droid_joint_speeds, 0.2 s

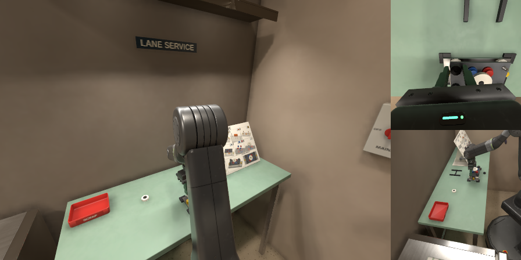R joints -35 32 85 0 62 -18, 494 228 59, 0 0 -100, 80 -60 0, 33. Torso joints 344. Base. Camera -80 28 606, 90 27 -35, 29 -96 0

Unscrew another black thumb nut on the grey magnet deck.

[-0.02, 0.00, 0.00, -0.03, 0.01, 2.27, 0.70, 0.000, 0.000, 0.000, 0.00]
